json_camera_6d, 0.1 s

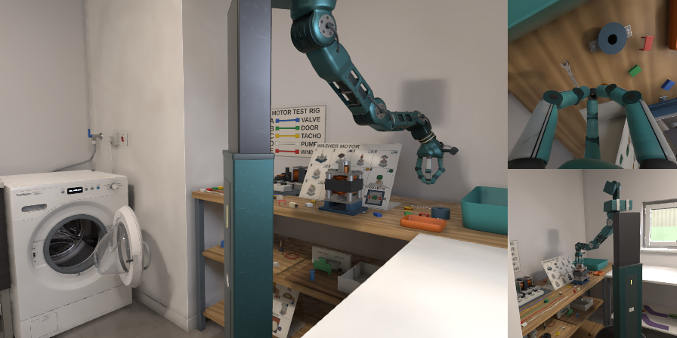R 688 44 1246, 0 99 10, -100 0 4, 12, tips 0 -13 152, 13 8 152, -12 7 152. Base. Camera 296, 0 -99 -10
{"arm": {"position": [0.688, 0.044, 1.246], "rotation": [-0.039, 0.103, -0.994, -0.999, -0.004, 0.038], "gripper": 0.012, "thumb": [0.000, -0.013, 0.152], "index": [0.013, 0.008, 0.152], "middle": [-0.012, 0.007, 0.152]}, "base": [0.000, 0.000, 0.000]}

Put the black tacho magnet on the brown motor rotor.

{"arm": {"position": [0.688, 0.026, 1.244], "rotation": [-0.039, 0.103, -0.994, -0.999, -0.005, 0.039], "gripper": 0.000, "thumb": [0.000, -0.006, 0.149], "index": [0.005, 0.002, 0.147], "middle": [-0.005, 0.002, 0.148]}, "base": [0.000, 0.000, 0.001]}
